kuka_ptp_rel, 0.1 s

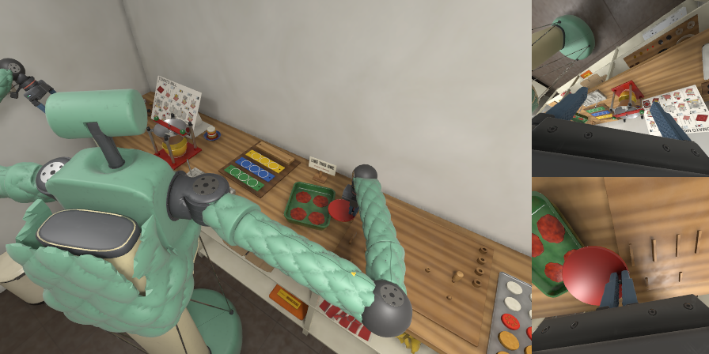R joints 91 120 -99 123 -95 83 27, 330 -738 170, 0 0 -100, -40 -91 0, 7. L joints 109 99 -88 110 117 -97 -56, 519 639 423, 12 -41 -91, 96 29 0, 110. Torso joints 759. Base. Camera -454 -516 1098, 70 13 -70, 17 -99 -1

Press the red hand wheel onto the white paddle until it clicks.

R: PTP_REL {A1 -0.60, A2 -1.26, A3 1.54, A4 2.04, A5 0.40, A6 0.59, A7 3.75}
R: GRIP(0.3)
L: PTP_REL {A1 0.25, A2 -0.20, A3 0.36, A4 -0.19, A5 0.20, A6 -0.51, A7 0.27}
SET_torso({t1 -5.5})
